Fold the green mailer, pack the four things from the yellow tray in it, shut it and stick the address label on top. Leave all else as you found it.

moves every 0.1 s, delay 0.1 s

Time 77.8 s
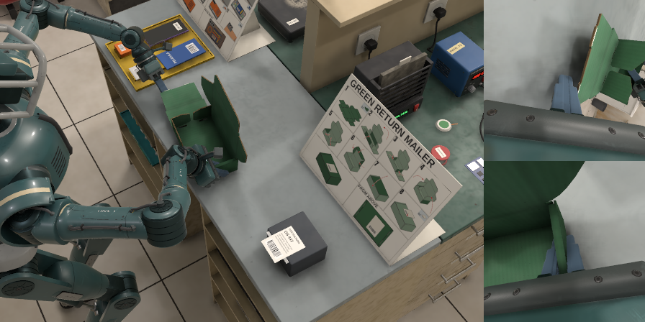C554 R483849492556576533539511408009e455771409 L438847559548571448529432433000e339794601

R500504499490500495500 L514471489499497496500
R501504499493500496500 L522466481499497496500e515489500
L529466475499496495523
L537476475500495495500
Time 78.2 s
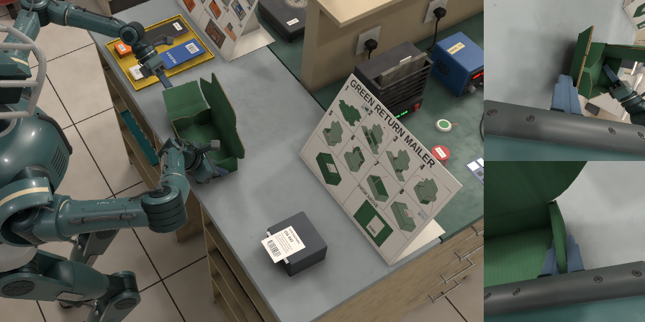C554 R483849492559577525538501408009e455770414 L446834552554567450528429435002e345790601

L540489476501496496534
R500504500 L537498473502498498500
L529502468503500501529
L521508467505500502500
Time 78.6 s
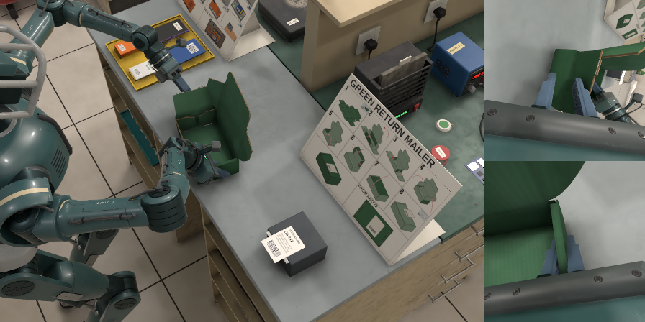C554 R484849491559577523536500407010e455770414 L460831541558567453528430434037e360789598

L514512476507498502517
L508513485508498501500e520492492
L506513489509498502503e518491492
L503514493512498503500e517492492
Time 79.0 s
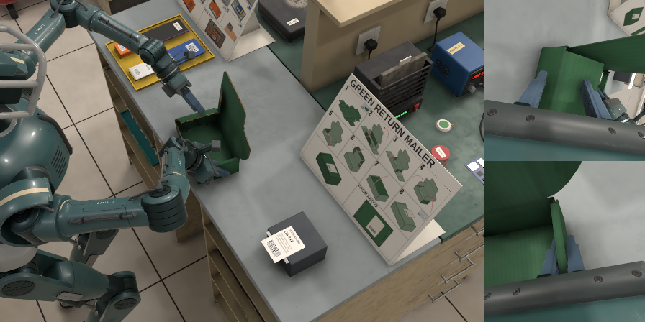C554 R484849492559577523537499407010e455769414 L464835534557573462531438428056e369786594

L502516496515497503497e519491490
L501514499518497503500
L500513501521497503495
L500512501523497502500
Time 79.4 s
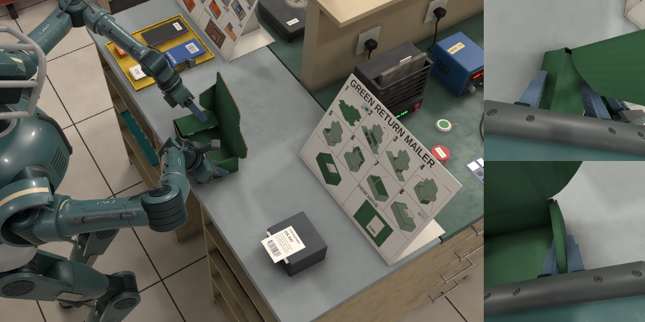C554 R484849492559577524538500408009e455770414 L465840533555581479535455418050e375783591

L500511501524496501493
L500510501522497499500
L500511501520498498490e521494482
L500513503517499499490
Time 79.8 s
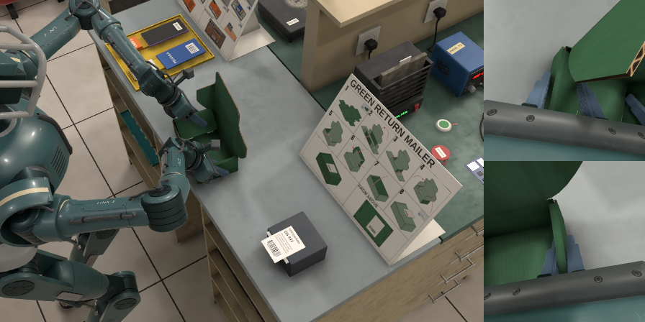C554 R484849492559577524538500408009e455770414 L464844534556582512539487409035e386779582

L500513501514500499493
L500512503509500498500
L501512504505500498492
L501511507502500499495
